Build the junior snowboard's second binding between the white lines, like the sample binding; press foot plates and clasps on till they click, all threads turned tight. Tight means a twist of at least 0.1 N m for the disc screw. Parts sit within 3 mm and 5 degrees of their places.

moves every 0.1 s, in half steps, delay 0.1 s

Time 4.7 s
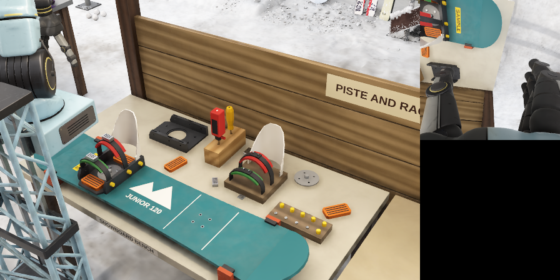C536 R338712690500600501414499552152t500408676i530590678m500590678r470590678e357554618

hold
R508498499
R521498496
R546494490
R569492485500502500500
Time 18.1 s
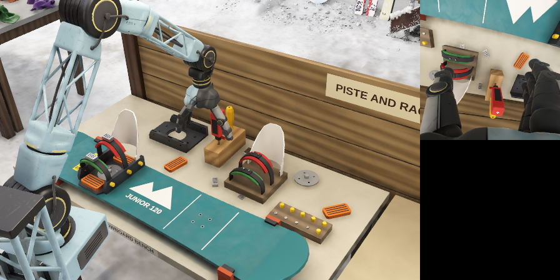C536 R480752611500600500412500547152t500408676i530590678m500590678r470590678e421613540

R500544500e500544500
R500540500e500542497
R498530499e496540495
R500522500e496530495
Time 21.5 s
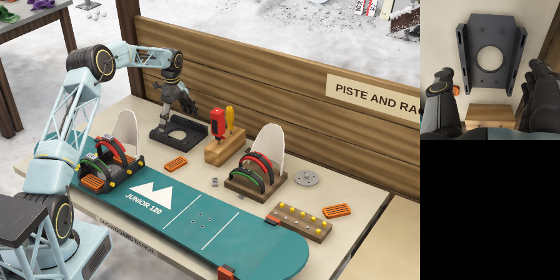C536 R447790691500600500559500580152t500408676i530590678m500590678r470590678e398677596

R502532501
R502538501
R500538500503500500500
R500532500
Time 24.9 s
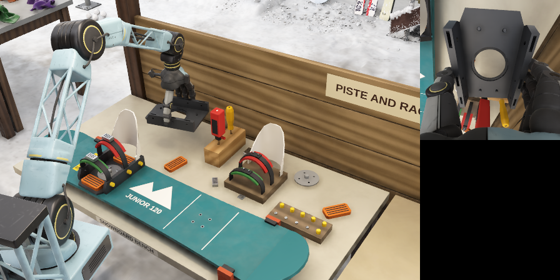C536 R452760668500600502537498593149t500412677i530583679m500583679r470584679e398646575

R518408408497472500500
R522428396497468500500t500542508i500475505m500475505r500475505
R521450388499464502500
R524476377499462502500
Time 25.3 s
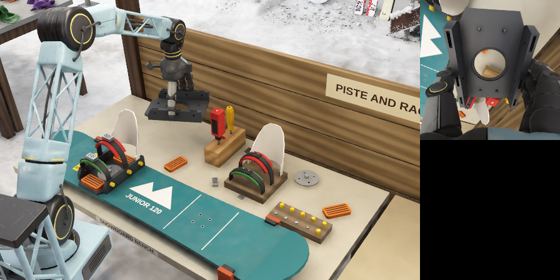C536 R456742649500600502517499599149t500412677i530583679m500583679r470583679e397631558

R525498373497462500500
R524520374497462500500
R523534379497462500500
R525548380497464500500
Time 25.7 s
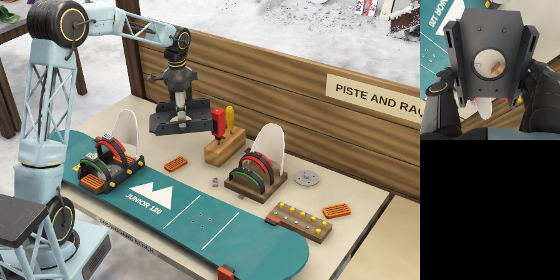C536 R461742624500600501489499599149t500411677i530583679m500583679r470583679e399621541

R523556382497464500500
R522562383499464502500
R523562386500464500500
R523562386500466500500
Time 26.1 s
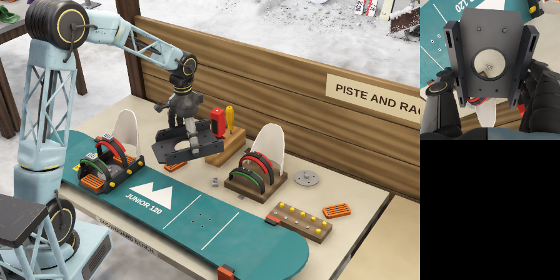C536 R466753600499600501463499593149t500411677i530583679m500583679r470583679e402617532

R521562385498466499500
R521562385498466499500
R523562386498464499500
R522560390499466502500e535506484
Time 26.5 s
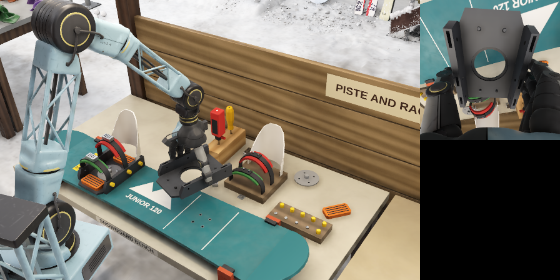C536 R470767577500600500441500581149t500411677i530583679m500583679r470583679e408616525

R518556398499468502500
R515548415500474500500
R510540435498482499500
R507528462498490499500
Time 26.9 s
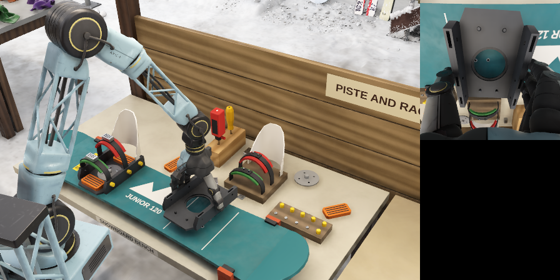C536 R475779557499600500424499565149t500411677i530583679m500583679r470583679e416617522

R503518482498494499500
R501508493500498500500t500541508m500474505r500474505
R500504497
hold
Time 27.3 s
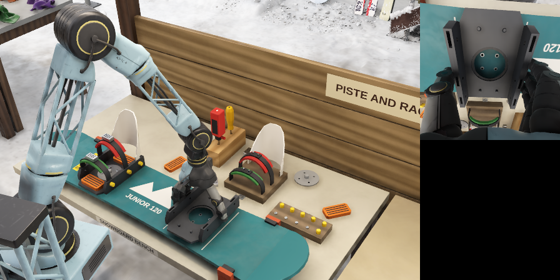C536 R476784551500600500421500561149t500411677i530583679m500583679r470583679e420619521

hold
hold
hold
R500500500
R501504498
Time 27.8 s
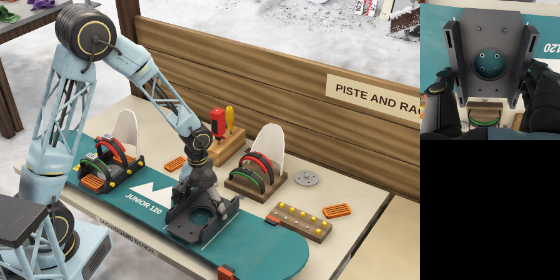C536 R476785551500600500421500561149t500411677i530583679m500583679r470583679e420619522

R501508498
R503510500
R501510498
R501510498
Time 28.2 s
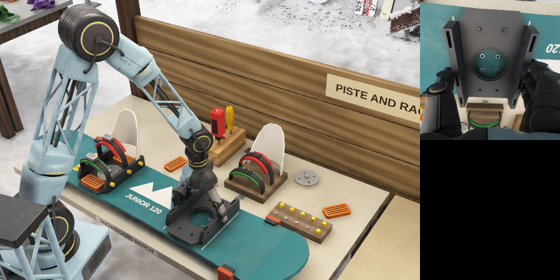C536 R476787551500600500421500561149t500411677i530583679m500583679r470583679e422620523

R498506499
R500502500
R500502500
hold
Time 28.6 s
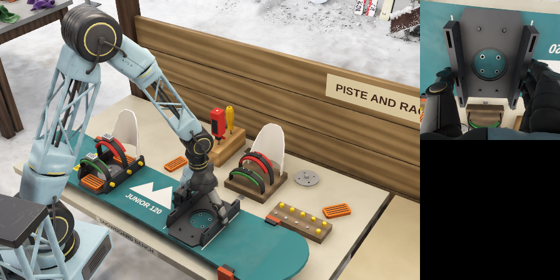C536 R476788551500600500421500561149t500411677i530583679m500583679r470583679e423621523

hold
R498500499
R498498499t500540508i500475505
hold
R498500499t500530507i500481504m500481504r500481504
Rt500510504i500494502m500494502r500494502
Rt500500501i500501500m500501500r500501500
R500500500t500500501
Rt500502501i500501500m500501500r500501500
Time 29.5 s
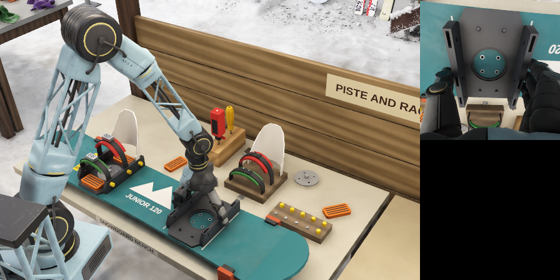C536 R476788551500600500421500561152t500409676i530584679m500584679r470584679e423621523

Ri500501500m500501500r500501500
Ri500501500m500501500r500501500
Rt500504501i500501501m500501501r500501501
hold
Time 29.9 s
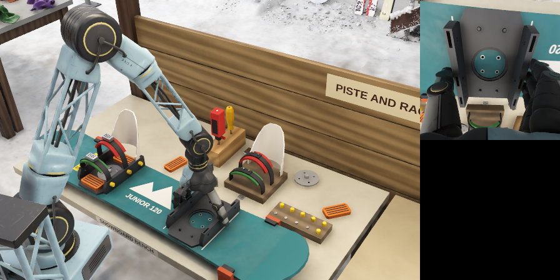C536 R476788551500600500421500561152t500409677i530587678m500587678r470587678e423621523

R499496502
R500490500t500503501
R500478500i500498500m500498500r500498500
R500466500
R500450500
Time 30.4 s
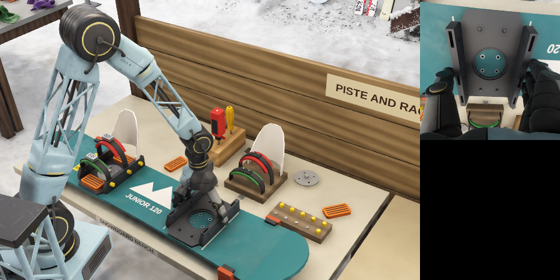C536 R476787551500600500421500561152t500411677i530587679m500587679r470587679e422620522

R500440500t500499500i500501500m500501500r500501500
R500440500t500497499i500504499m500504499r500504499
R500450500t500496499i500504499m500504499r500504499
R502468501i500503499m500503499
